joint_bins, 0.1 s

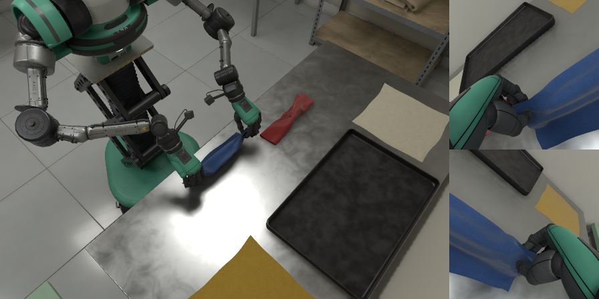R joints 61 42 -73 98 33 -66 61, 557 -131 65, 0 0 -100, 100 1 0, 3, tips 16 41 123, 21 59 125, 4 59 124, -12 55 122, -28 57 109. L joints 44 32 -50 97 23 -73 49, 560 118 66, 1 -2 -100, -100 0 -1, 3, tips 16 -41 122, 21 -58 124, 4 -61 124, -12 -57 121, -28 -59 109. Torso joints 291. Base. Camera 1022 -481 1042, -39 42 -82, 73 68 0

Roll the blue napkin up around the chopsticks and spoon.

128 128 128 128 128 128 128 0 128 128 128 128 128 128 128 128 128 128 128 128 128 128 128 128 128 128 128 128 128 128 0 128 127 128 128 128 128 128 128 128 128 128 128 128 128 128 128 128 128 128
